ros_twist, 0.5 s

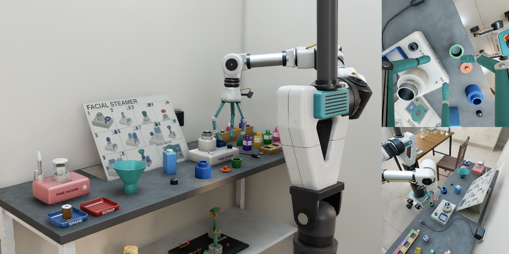R 558 -240 118, 1 0 -100, -58 82 0, 70, tips 0 -41 200, 36 21 199, -36 21 199. Camera -630 1039 533, 73 -65 -21, -67 -74 0

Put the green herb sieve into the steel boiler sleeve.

twist: {linear: {x: -0.033, y: -0.001, z: -0.084}, angular: {x: 0.01, y: 0.01, z: 0.08}}
gripper: {position: 0.071}
thumb: {thumb_x: 0.000, thumb_y: 0.000, thumb_z: 0.000}
index: {index_x: 0.000, index_y: 0.000, index_z: 0.000}
middle: {middle_x: 0.000, middle_y: 0.000, middle_z: 0.000}
